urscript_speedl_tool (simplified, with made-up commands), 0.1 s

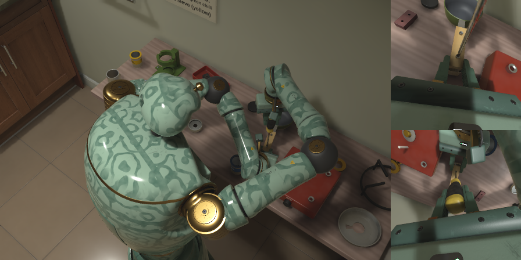R 211 1092 833, 1 100 1, -100 1 -5, 28. L 207 1255 821, 31 60 73, 92 0 -39, 25. Base. Camera 1308, -3 81 59, 100 4 0

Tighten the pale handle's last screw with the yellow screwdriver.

right: speedl(in_tool([-0.003, -0.003, -0.020, 0.00, 0.00, 0.00]), a=5)
right: rq_move(254)
left: speedl(in_tool([0.000, 0.000, 0.000, 0.00, 0.00, 0.00]), a=5)
left: rq_move(254)
set_base([0.000, 0.000, 0.00])
